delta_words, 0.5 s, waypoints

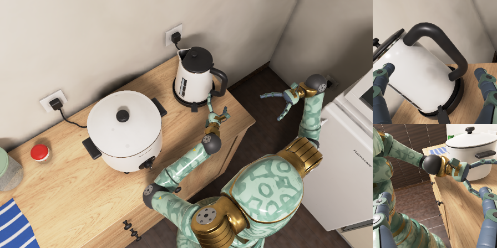R 321 891 498, -88 16 -44, -43 11 90, 83, tips 0 -50 96, 0 49 97. L 159 974 559, 18 10 98, 72 67 -20, 80, tips 0 46 96, 0 -45 97. Camera 1145, 4 90 43, 100 -5 0

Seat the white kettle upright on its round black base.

done
